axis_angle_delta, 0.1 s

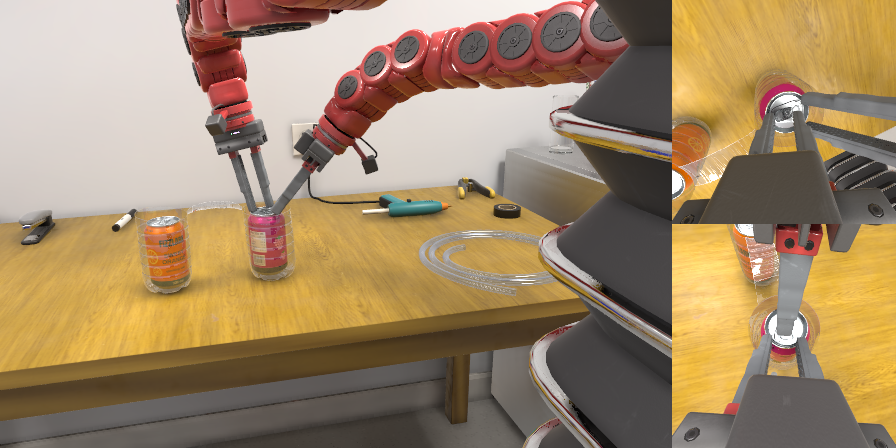R 660 223 133, 19 60 -78, 96 -30 0, 27. L 670 258 137, -6 -20 -98, -29 -93 21, 20. Camera -276 307 391, 94 -18 -30, -20 -98 -3

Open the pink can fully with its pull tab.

right position: 0.2 0.6 -0.6; rotation: -0.30 0.91 0.29 0.2; gripper: 2.7
left position: -0.3 -1.1 -0.1; rotation: -0.98 0.14 -0.11 0.8; gripper: 1.9
